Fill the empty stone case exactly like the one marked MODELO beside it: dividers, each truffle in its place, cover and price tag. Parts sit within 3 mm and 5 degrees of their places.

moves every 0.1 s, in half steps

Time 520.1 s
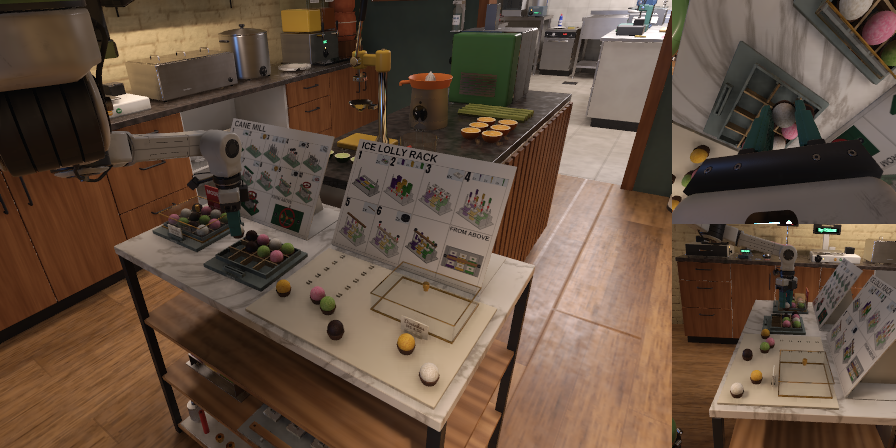C528 R427638508500600500483500599032e378558444

hold
hold
hold
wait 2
R500518500
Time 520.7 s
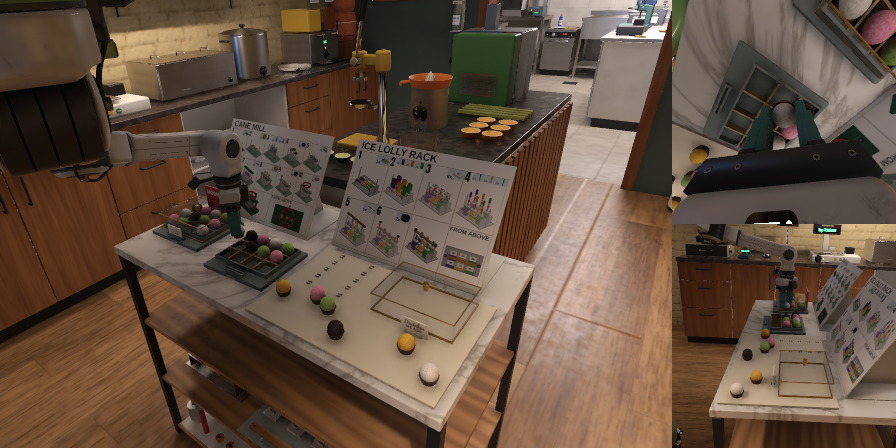C528 R427638508500600500483500599032e378558445

R500538500
R501544499
R500536497
R499526499
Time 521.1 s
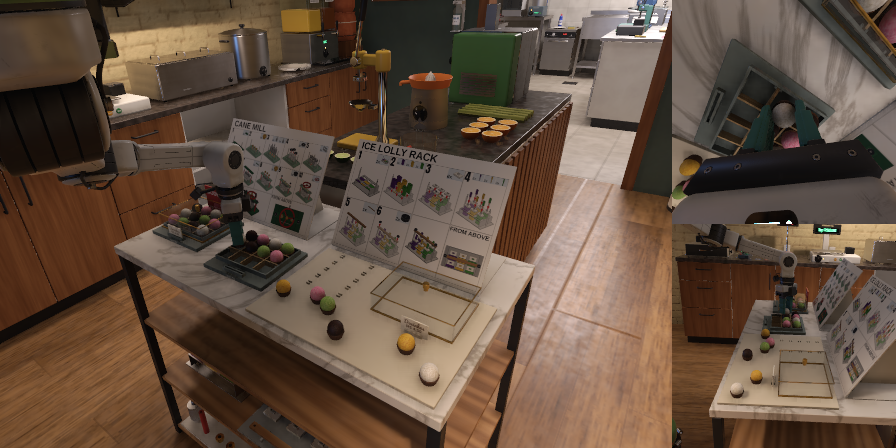C528 R427646508500600500483500599032e381562444

R500518500500500500508
R500508500
R500502500
hold
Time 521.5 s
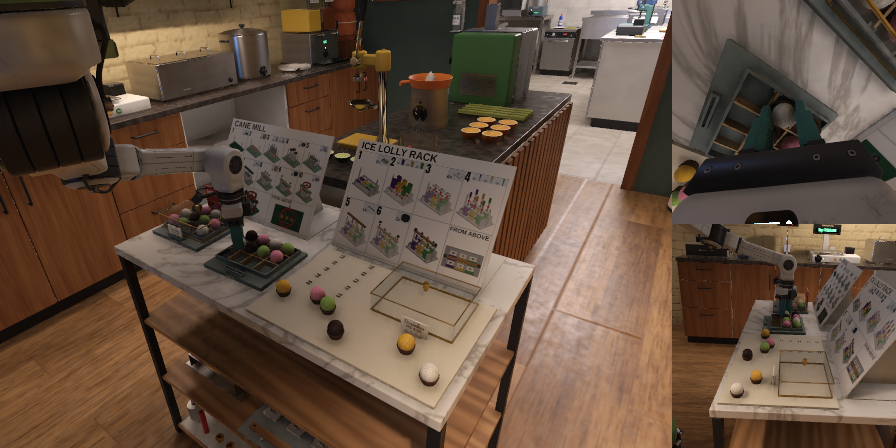C528 R427649508500600500483500599035e382563444

hold
hold
hold
hold
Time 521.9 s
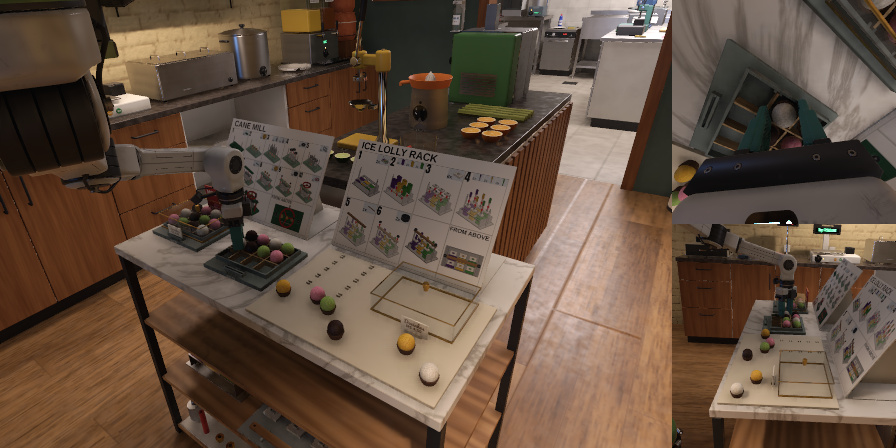C528 R427649508500600500483500599040e382563444

hold
R500484500
R503466497500500500505
R518456481e480476502
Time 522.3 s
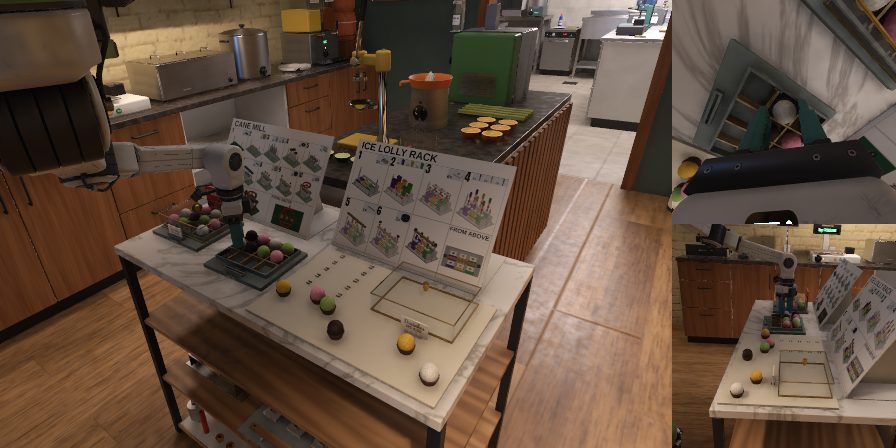C528 R427645507500600500483500599040e380562444

R537462457e479480498
R559476431e485494495
R578488414e496506496
R588496404e506512497
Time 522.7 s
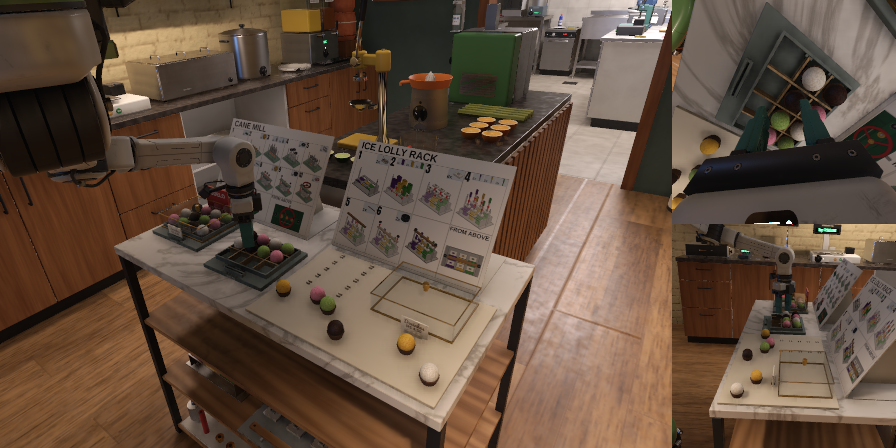C528 R439640494500600500483500599045e377560443

R588498404e517516501
R588500404e524516505
R585500404e532516508
R585498404e542518510
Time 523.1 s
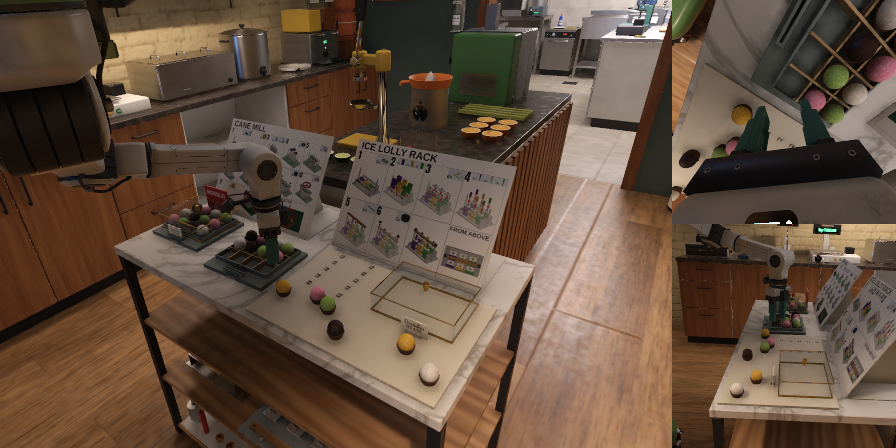C528 R457640474500600501483500599045e382563444

R587498403e549520512
R588500404
R588500404
R588498404
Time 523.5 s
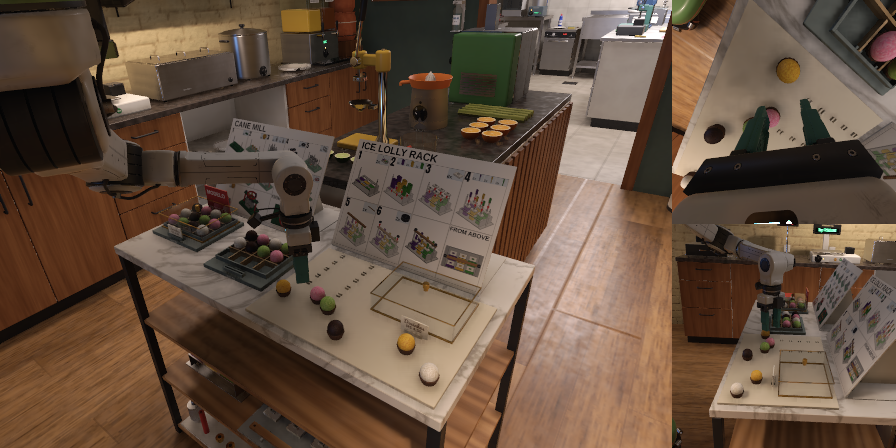C528 R475640453500600500483500599045e394568446

R585498404
R585498404e586522504
R588500404e595520502
R588500404
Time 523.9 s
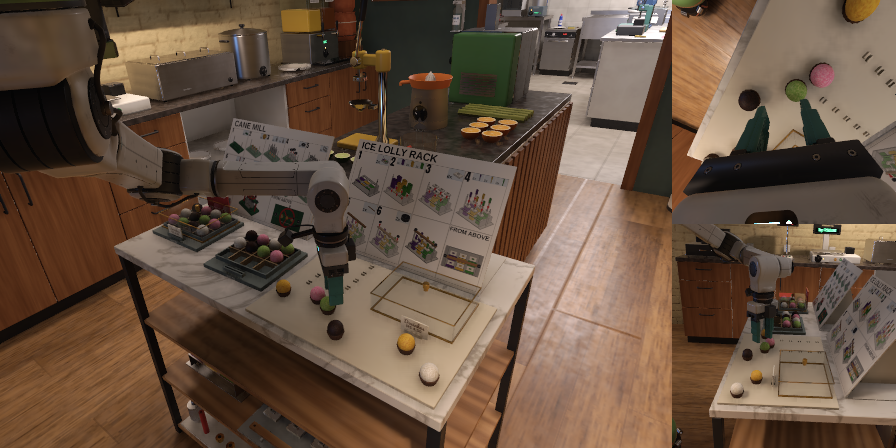C528 R494639432500600500483500599045e412573447

R587500403
R585498404
R585498404e607514474
R585498404e609508470
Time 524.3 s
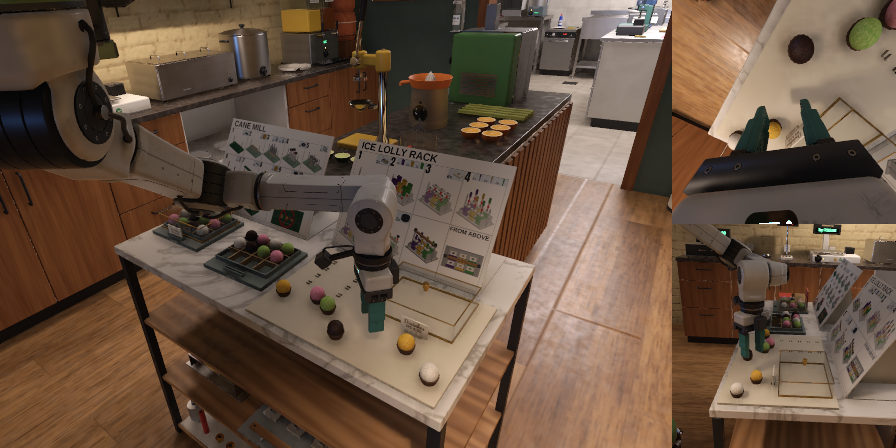C528 R512639412500600500483500599045e435578442

R585500407e607506463
R578504414e598508458
R568508426e581506458
R547512448e554504467
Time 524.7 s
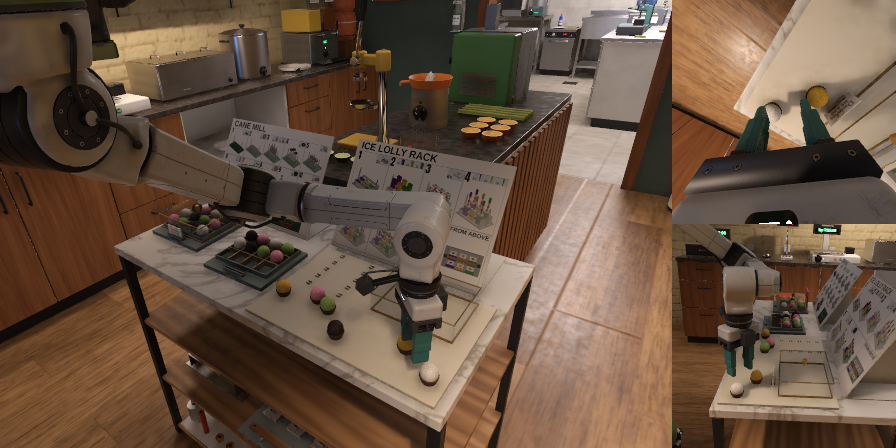C528 R528640393499600500483500599045e456579433

R527514470
R513508488
hold
hold
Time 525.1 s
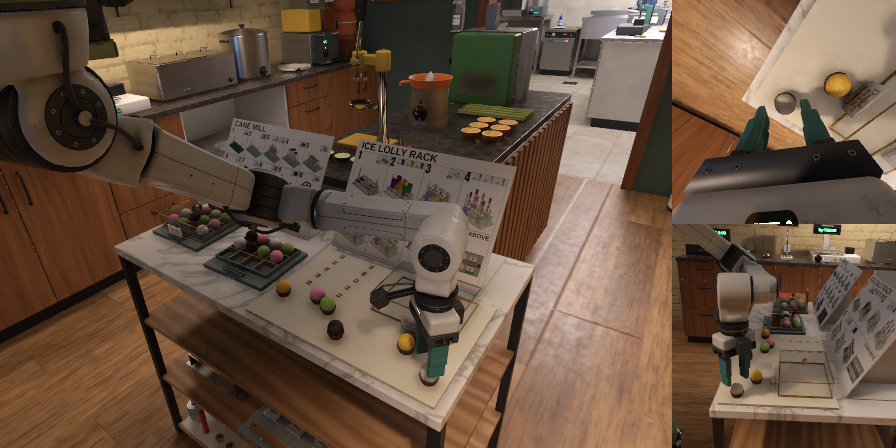C528 R532642389500600500483500599045e460579430

R499500501
hold
hold
hold
R499518501
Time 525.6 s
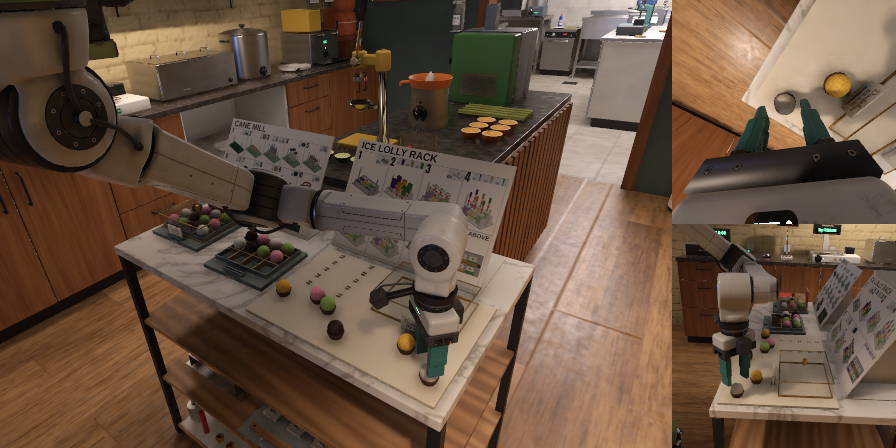C528 R532642389500600500483500599045e460579430

R497534500
R497536500
R499526501500500500497
R500514500
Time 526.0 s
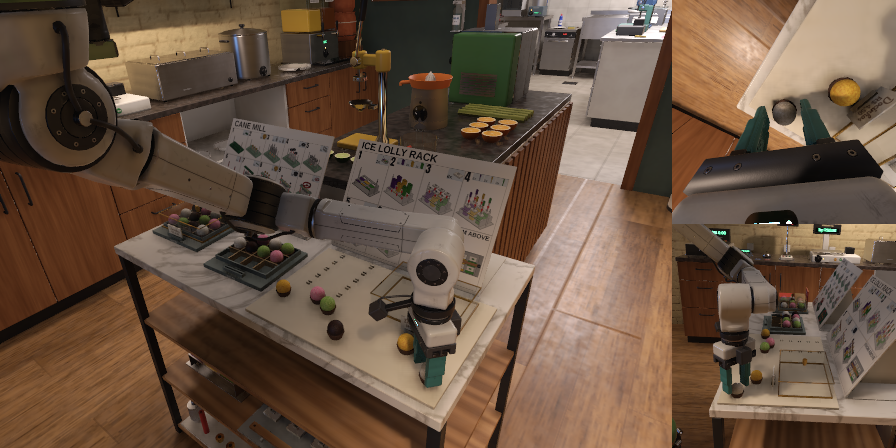C528 R531649389500600500483500599045e459582429

R500506500
hold
hold
R500500500500500500497
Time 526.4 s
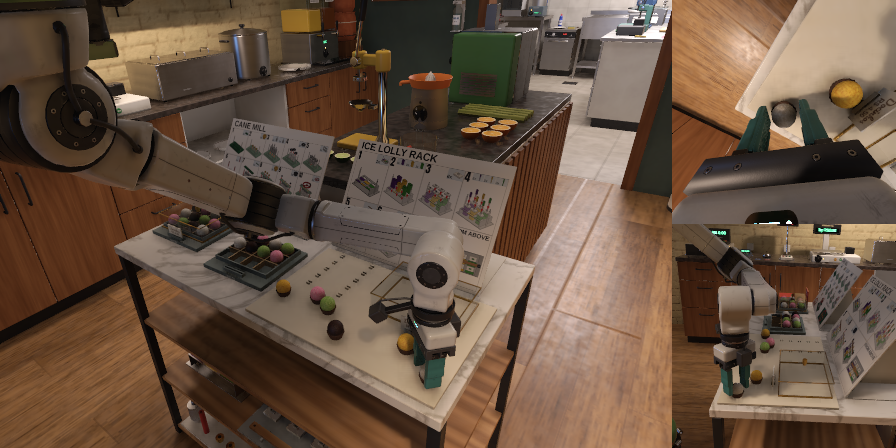C528 R531650390500600500483500599042e459582428

hold
R499498499500500500497
hold
R500500500500500500497
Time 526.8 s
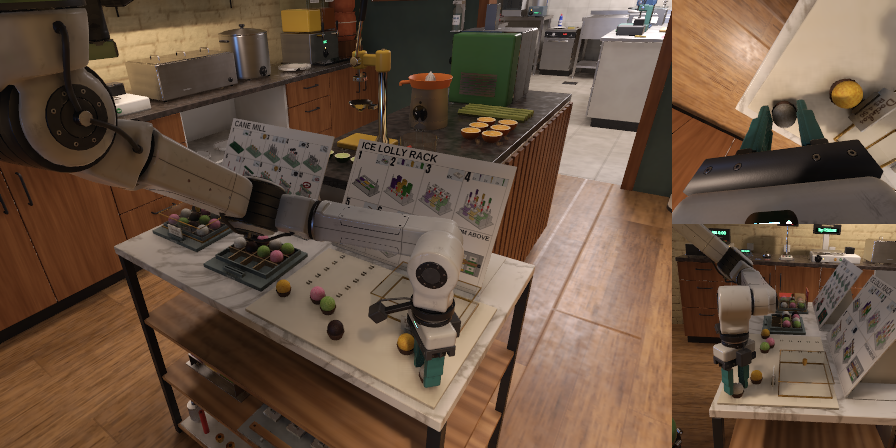C528 R531649389500600500483500599036e458582428

hold
R500500500500500500497
R500498500
R500490500
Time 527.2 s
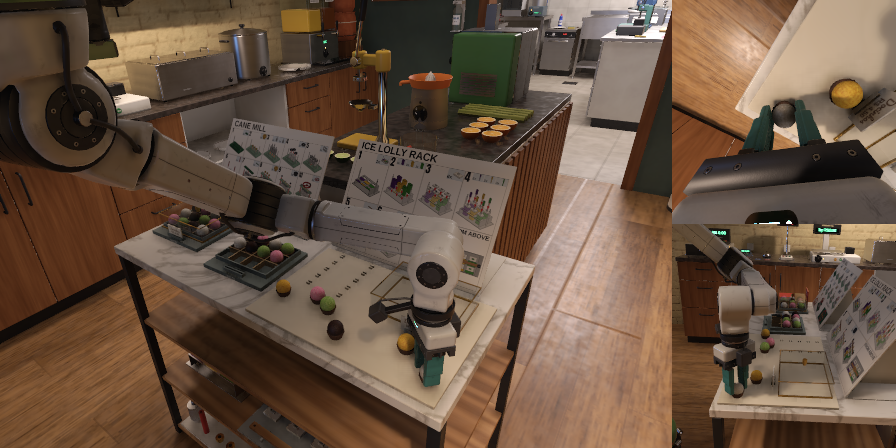C528 R531649389500600500483500599032e459582428

R499476501
R490456510
R478440523e482476533
R453444549e450476546
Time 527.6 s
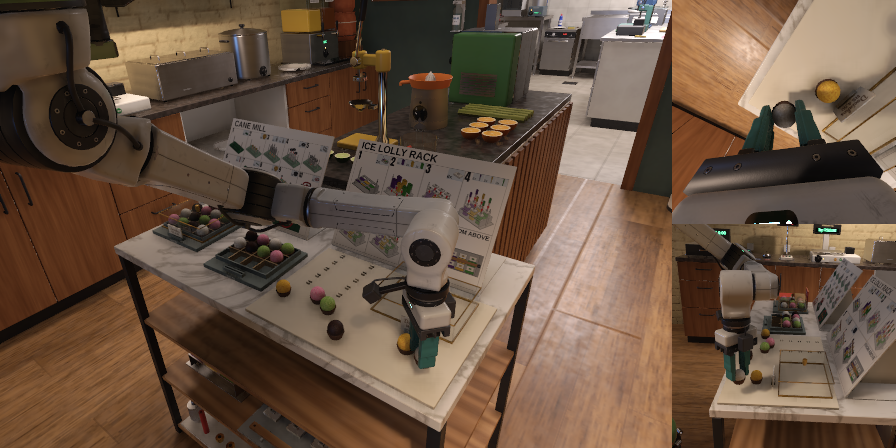C528 R528640393500600500484500599032e457579432

R429460574e419484551
R415478588e398490549
R412490590e392490540
R412496590e390488531
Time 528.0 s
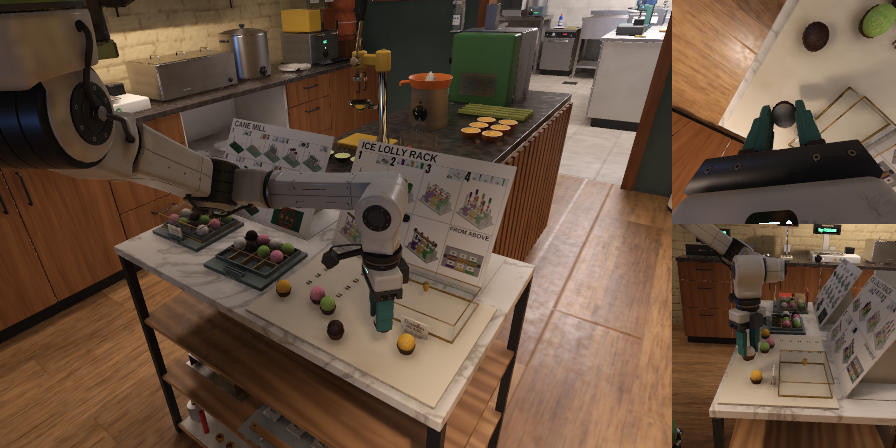C528 R511635411500600500484500599032e437577442

R413498592e390484526
R412500593e392482519
R412500593e395478513
R412500590e399476506
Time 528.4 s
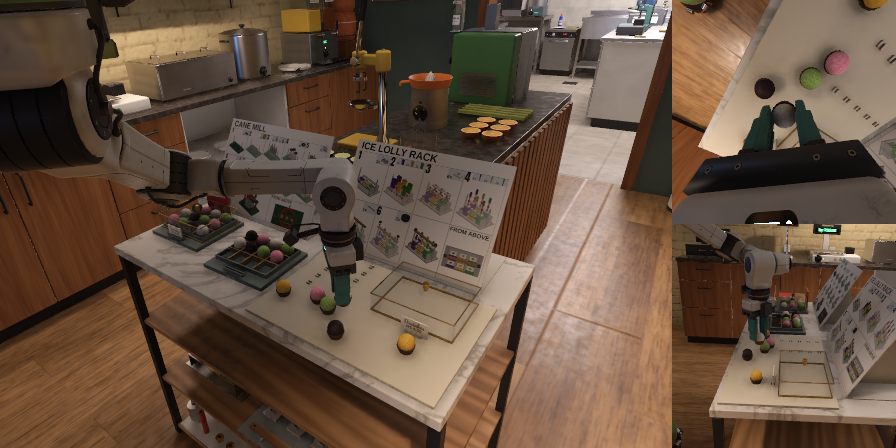C528 R492636431500600500484500599032e414573447

R412498590e402474501
R412498590e408474495
R412498590e415474491
R413498592e421474489
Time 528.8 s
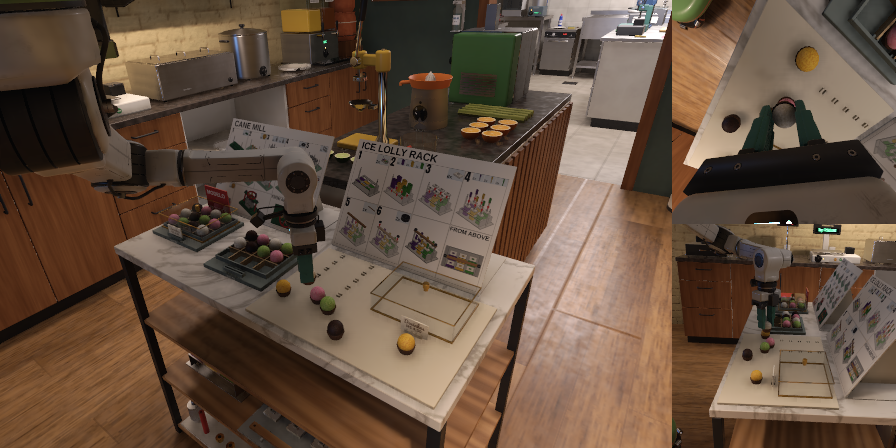C528 R474635451500600500484500599032e394568446

R413498592e430474486
R412500590e437474485
R413500589e445476485
R422504581e458484487
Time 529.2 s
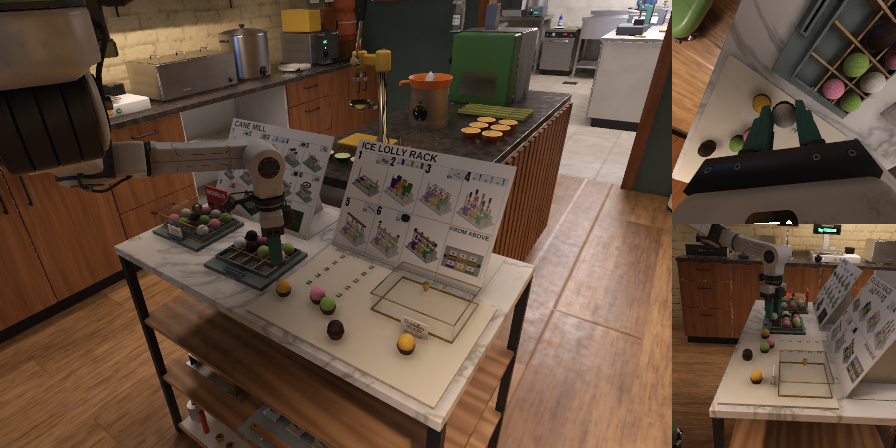C528 R456635470500600500484500599032e380562443

R435508568e469488490
R454512548
R472512529
R490508512
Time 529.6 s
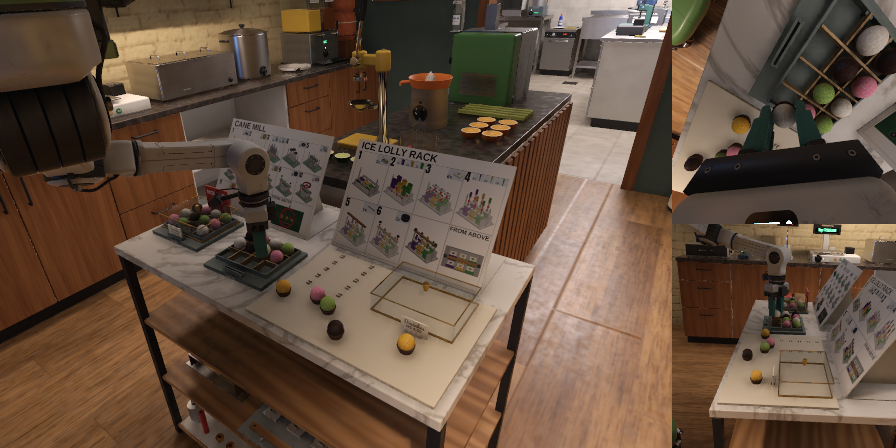C528 R448638479500600500484500599032e376561442

hold
hold
hold
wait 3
R499520499
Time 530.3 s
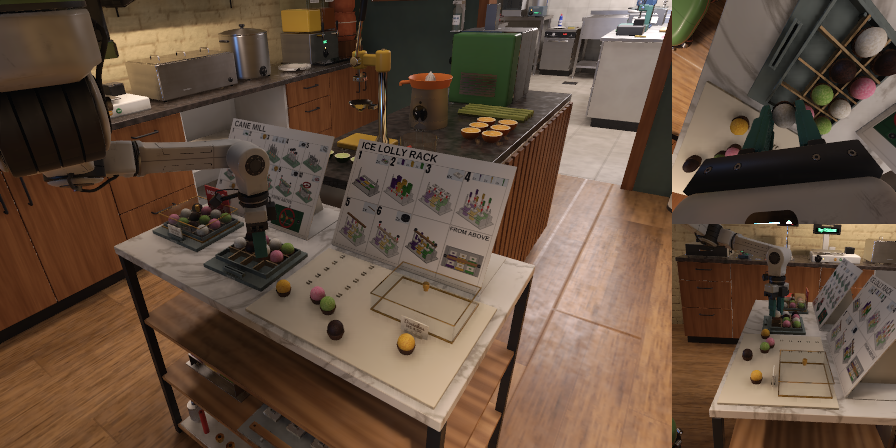C528 R447638479500600500483500599032e376561442

R499538499
R499544499
R499536499
R499526499
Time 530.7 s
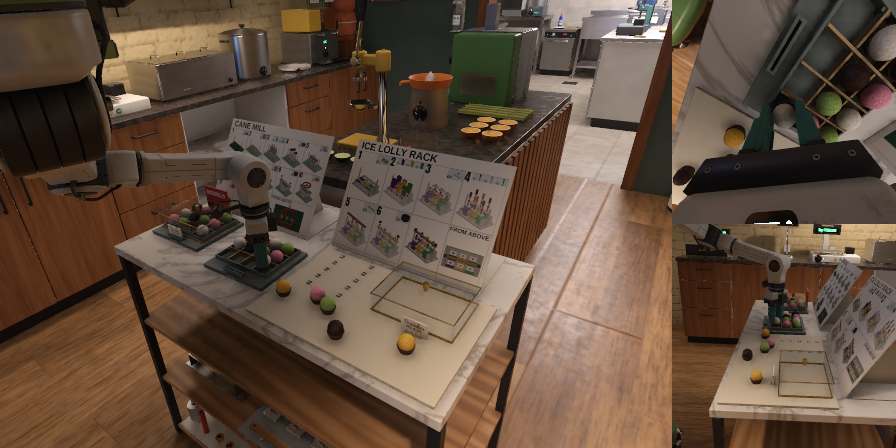C528 R447645479500600500483500599032e378565440

R500518500500500500508
hold
hold
R500500500
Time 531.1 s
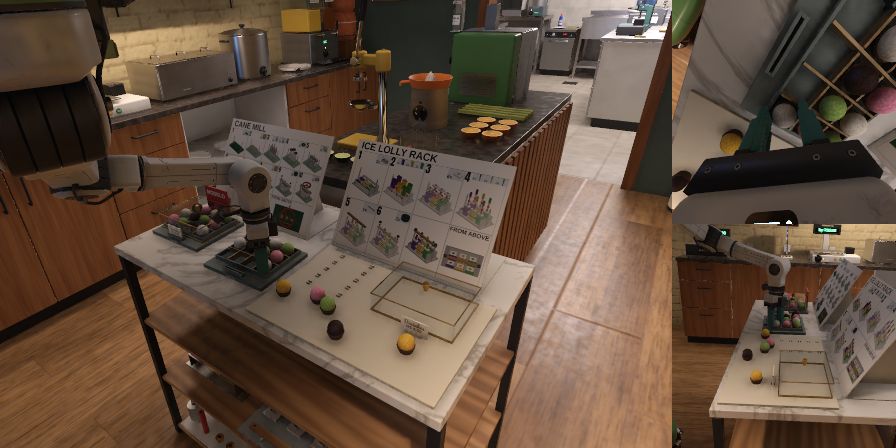C528 R447649479500600500483500599040e378567440

hold
hold
R500482500
R502464496500500500505
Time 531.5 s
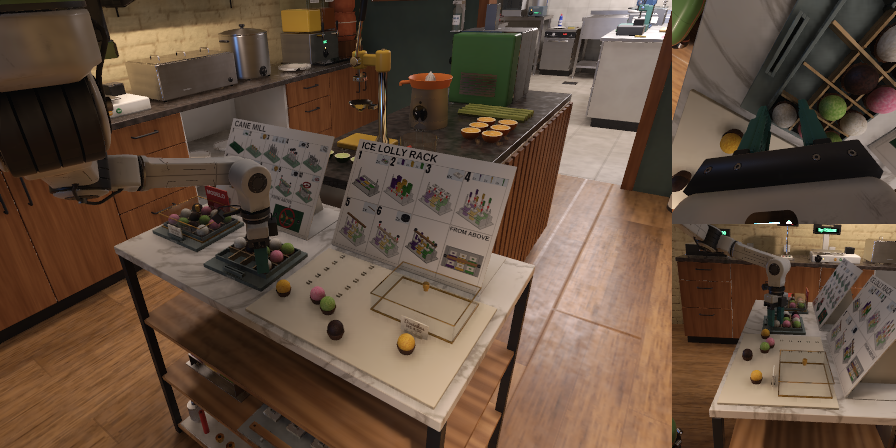C528 R447647479500600500483500599040e378566440

R515458481
R533464456e501486507
R553476428e512498508
R568486409e524510508
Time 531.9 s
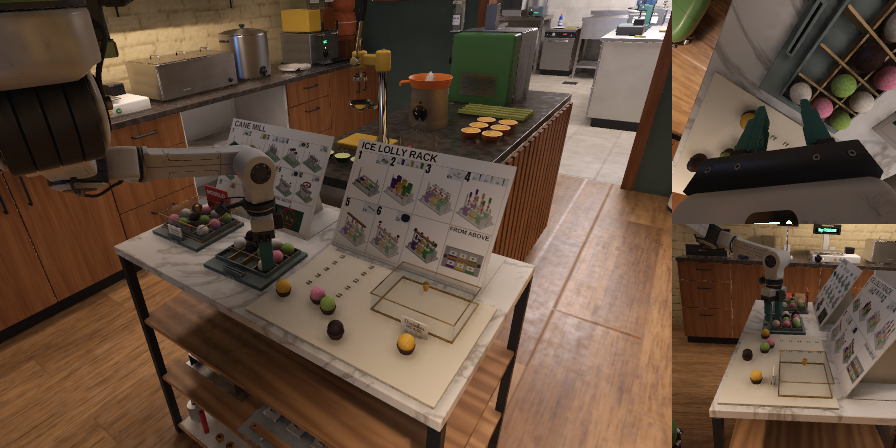C528 R452640473500600500483500599045e378564441

R576496399500500500500e538522508
R576498399e546524509
R577500398e555528509
R576498399e563530509
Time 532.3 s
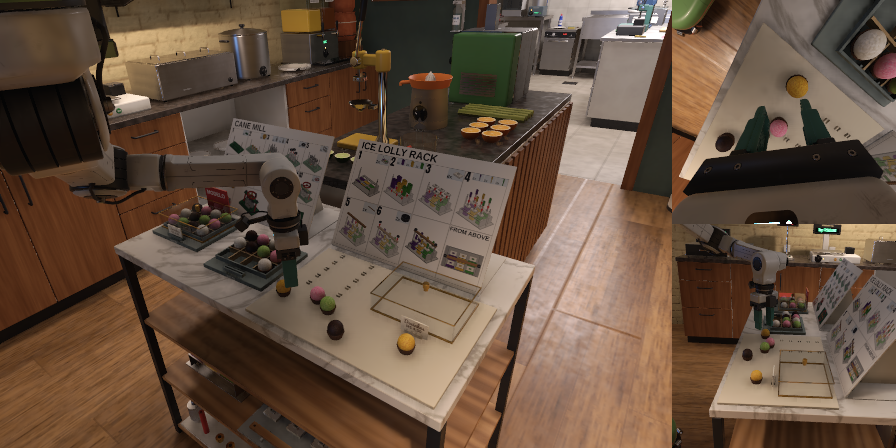C528 R469639449500600500483500599045e388569443

R577500398e572532507
R574500401
R567504410
R558508424
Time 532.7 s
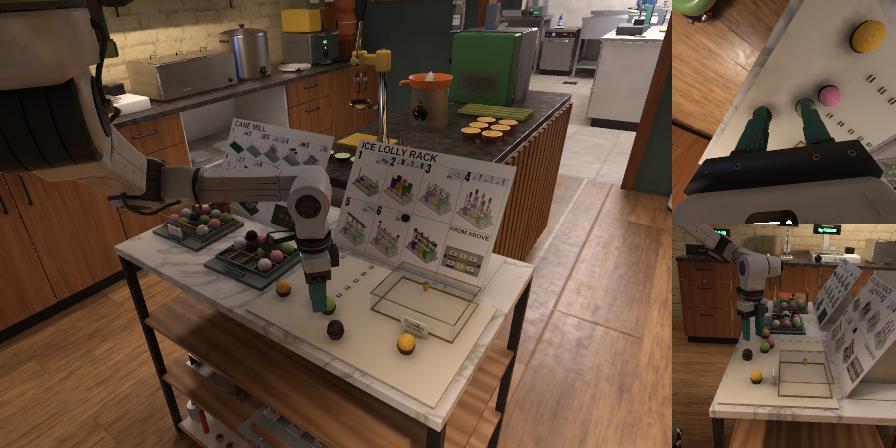C528 R484640428500600500483500599045e403576444

R542512445
R524512467
R509508486
hold
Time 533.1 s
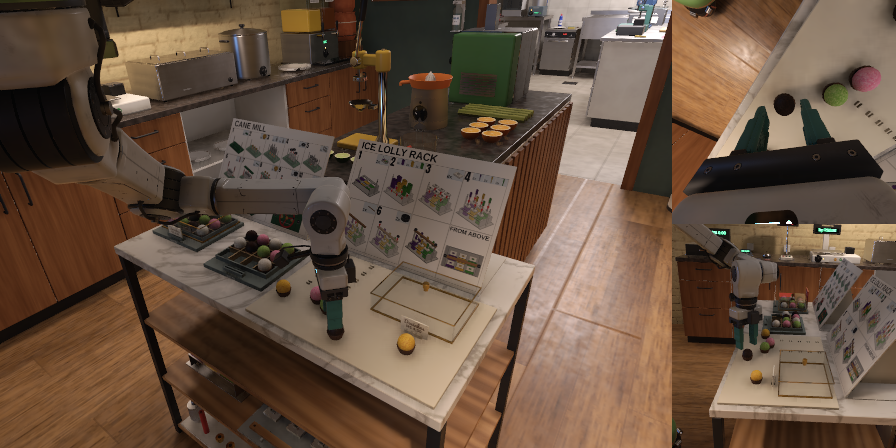C528 R490642420500600500483500599045e411579442

hold
hold
hold
R500518500
R503534500
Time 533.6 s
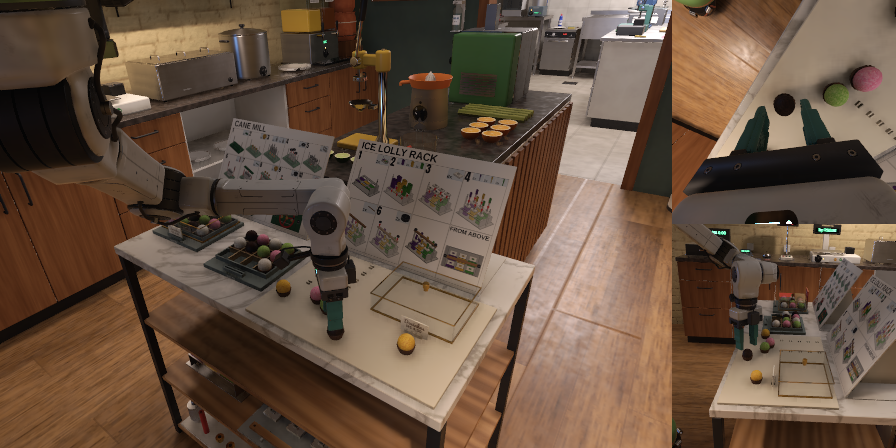C528 R490643420500600500483500599045e411580442

R501536499
R500526500500500500497
R499514501
R500506500
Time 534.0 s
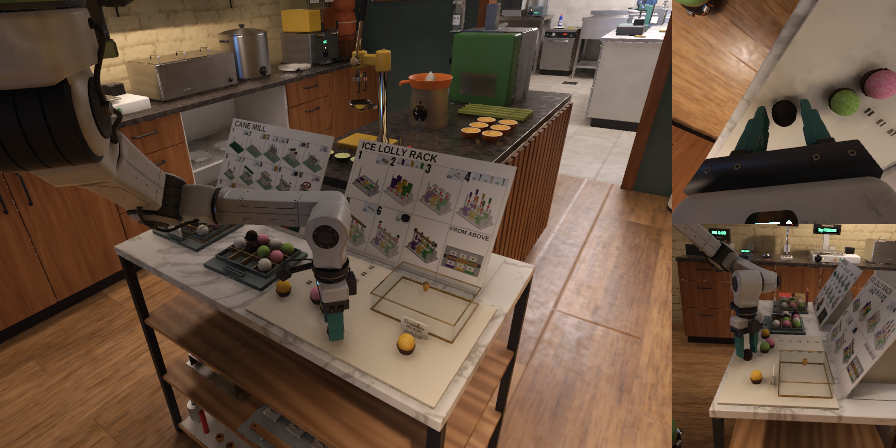C528 R491649420500600500483500599043e411582440

R500502500500500500497
hold
R500498500500500500497
hold
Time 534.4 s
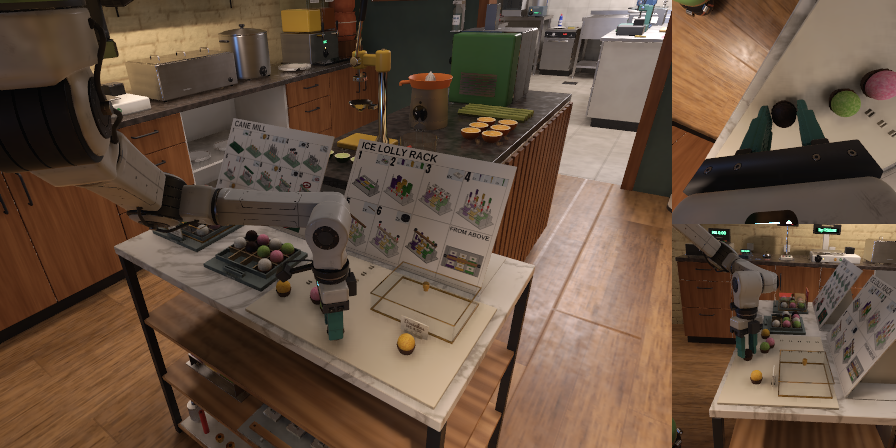C528 R491650420500600500483500599037e411582440

R501498499500500500497
hold
R500500500500500500497
hold
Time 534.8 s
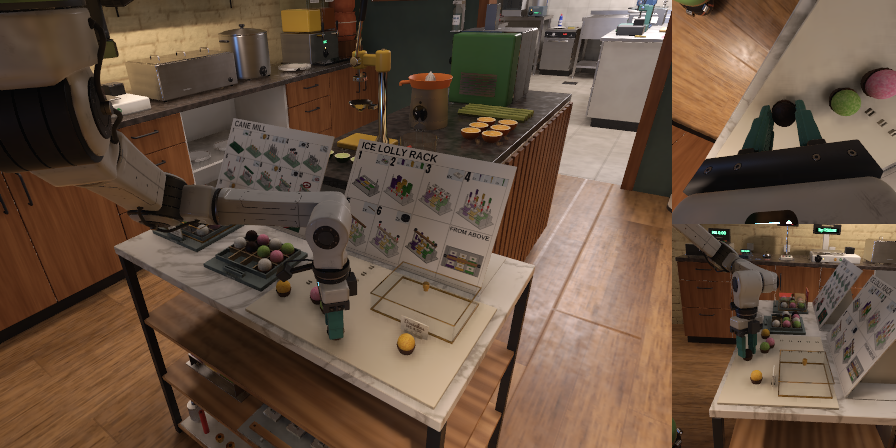C528 R491649420500600500483500599032e411582440

R500500500501500499497
hold
R500500500500500500500
hold
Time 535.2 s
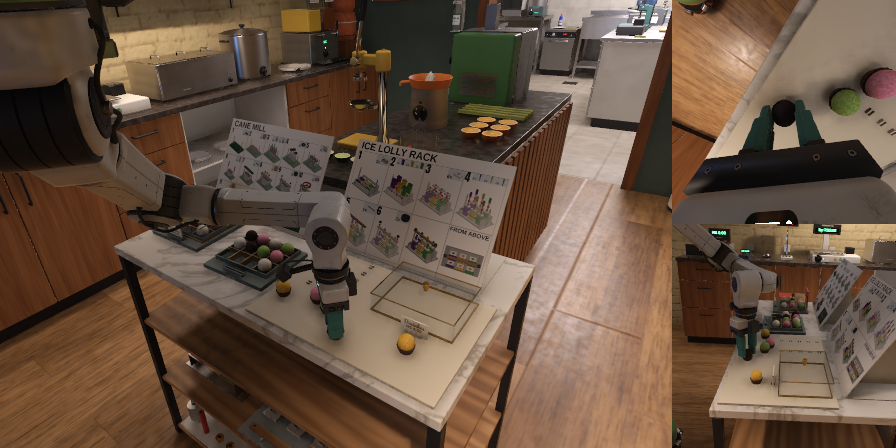C528 R491649420500600500483500599032e411582440

R499490499
R499478501
R491456511
R479438525e477466522
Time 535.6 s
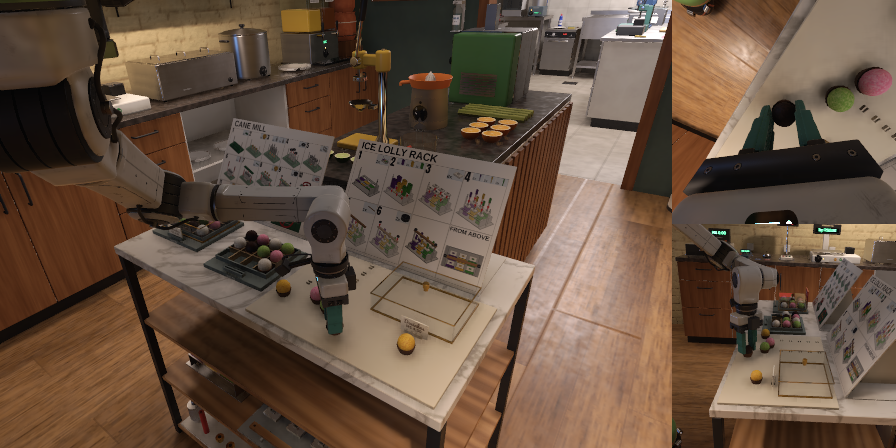C528 R490645421500600500483500599032e410580441

R454442554e448456524
R435460580
R422478595
R420490599
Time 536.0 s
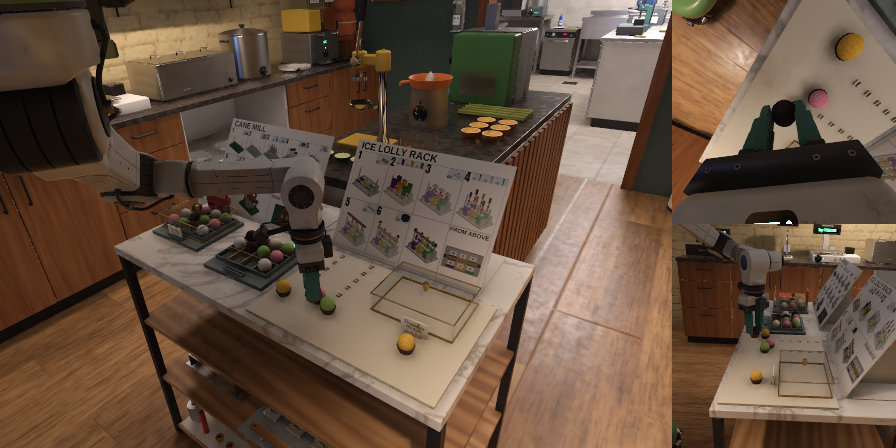C528 R478636436500600500483500599032e396572444

R420496599
R419498598
R419498598e438466489
R420498599e448466491
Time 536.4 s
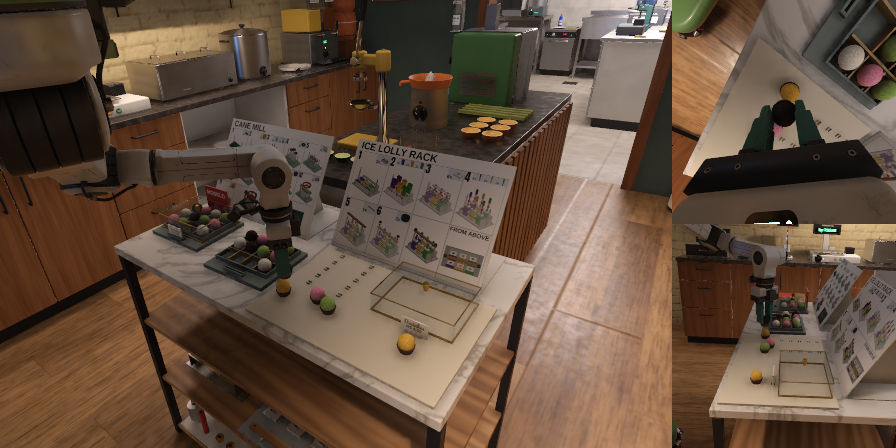C528 R461635457500600500484500599032e381565442

R420500599e458472490
R420500596e466478490
R428504587e475484493
R438506574
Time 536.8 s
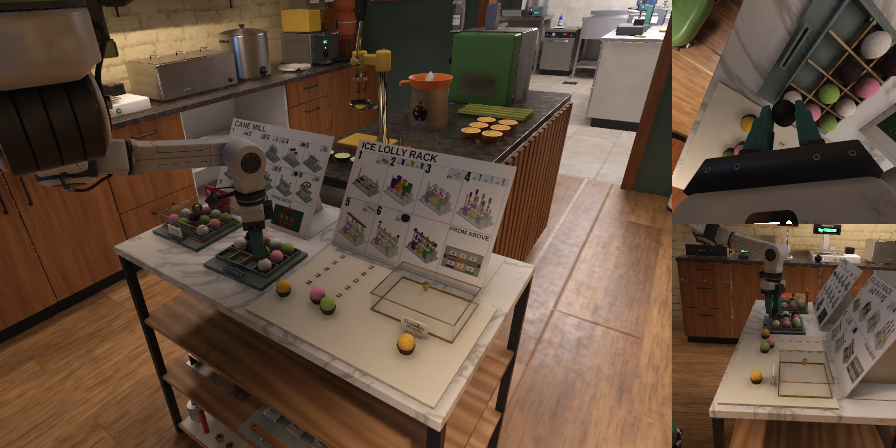C528 R445636478500600500483500599032e373560440

R459510552
R475512532
R490510512
hold
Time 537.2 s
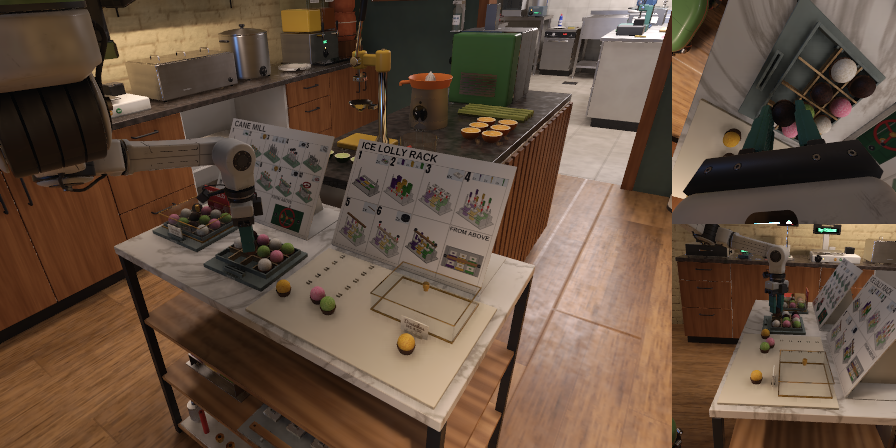C528 R439638486500600500483500599032e372560440

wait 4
R500500500
hold
hold
hold
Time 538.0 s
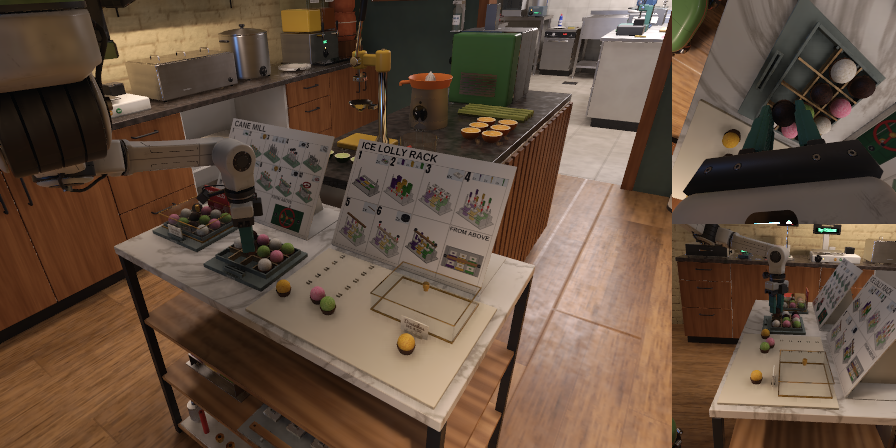C528 R439638486500600500483500599032e372560440

R500520500
R500538500
R500542500
R500536500
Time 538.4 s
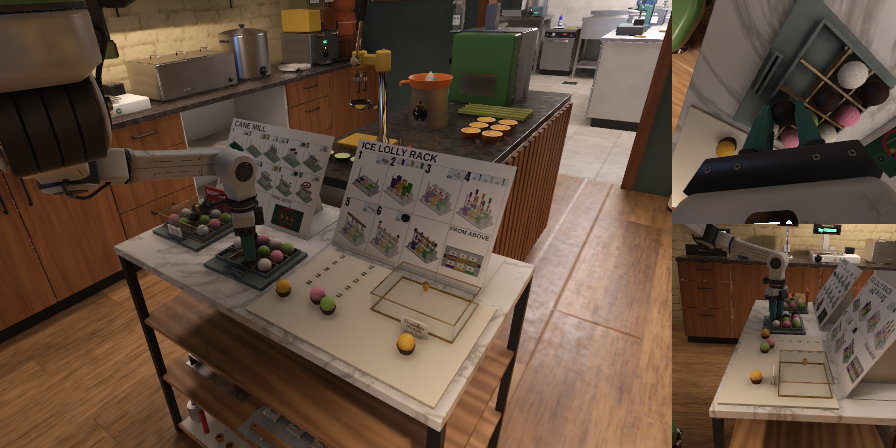C528 R439645486500600500483500599032e374564439

R500526500
R500518500500500500508
hold
hold
